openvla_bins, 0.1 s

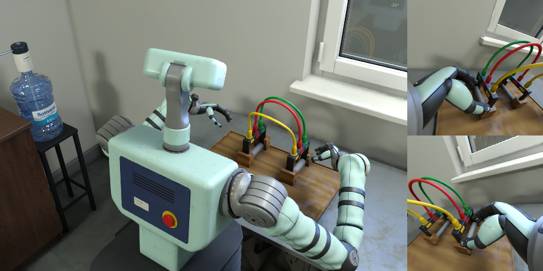R 380 67 1450, -69 14 71, 61 -41 68, 49, tips 13 9 105, 18 71 106, 3 71 105. L 80 -55 1635, 69 71 -14, -57 41 -71, 52, tips 13 -8 105, 18 -72 106, 3 -72 105. Base. Camera 1092, -3 -82 -58

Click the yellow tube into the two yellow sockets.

125 130 116 123 132 122 236 128 127 128 128 129 128 128 129 128 118 128 121 134 124 134 235 128 128 128 128 128 128 128 128 128 128 128 128
